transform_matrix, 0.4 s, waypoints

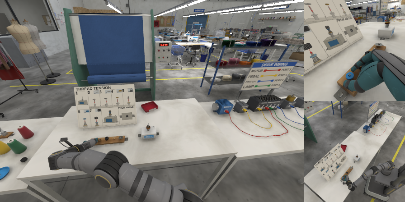R 571 312 28, 77 2 -64, 2 -100 0, 15, tips 12 20 104, 13 59 106, 5 37 59. Base. Camera 22 128 636, 76 -30 -57, -37 -93 0
matrix: 0.637 0.025 0.770 0.571 0.015 -1.000 0.020 0.312 0.771 -0.001 -0.637 0.028; gripper: 0.015; thumb: 0.012 0.020 0.104; index: 0.013 0.059 0.106; middle: 0.005 0.037 0.059
base: 0.000 0.000 0.000

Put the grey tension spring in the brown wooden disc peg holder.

matrix: 0.643 0.017 0.765 0.543 0.009 -1.000 0.014 0.297 0.765 -0.003 -0.644 0.056; gripper: 0.016; thumb: 0.013 0.020 0.104; middle: 0.005 0.038 0.061
